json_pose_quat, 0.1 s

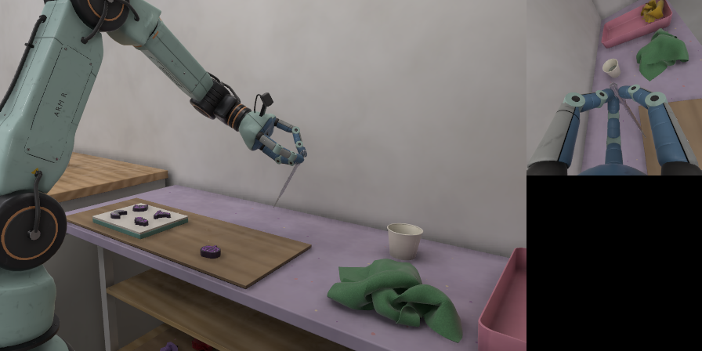R 493 -144 204, 31 -82 -48, -64 19 -74, 5, tips 0 -9 144, 13 8 146, -6 2 144. Camera -215 -677 357, 72 65 -22, 67 -74 1
{"arm": {"position": [0.493, -0.144, 0.204], "rotation": [0.054, 0.383, -0.769, 0.508], "gripper": 0.005, "thumb": [0.000, -0.009, 0.144], "index": [0.013, 0.008, 0.146], "middle": [-0.006, 0.002, 0.144]}}

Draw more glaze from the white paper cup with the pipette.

{"arm": {"position": [0.521, -0.194, 0.205], "rotation": [0.046, 0.387, -0.768, 0.509], "gripper": 0.000, "thumb": [0.000, -0.001, 0.140], "index": [-0.003, -0.001, 0.136], "middle": [0.007, 0.000, 0.137]}}
